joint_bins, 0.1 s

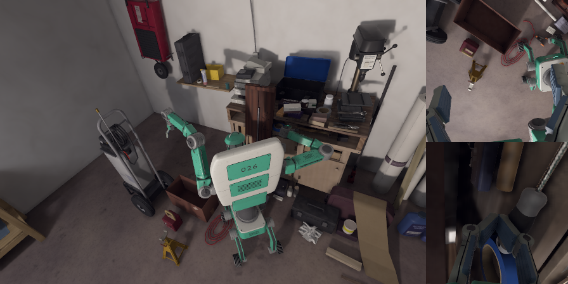R joints 85 94 109 135 38 90 -10, 432 -594 42, 64 -62 -46, -33 32 -89, 0. L joints 156 -9 -39 63 22 -101 -30, 480 404 269, 0 0 -100, 0 -100 0, 116. Torso joints 11. Base. Camera -937 235 1332, 75 -6 -66, -23 -96 -16

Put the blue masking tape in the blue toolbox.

128 128 128 128 128 128 128 0 128 128 128 128 128 128 128 255 128 128 128 128
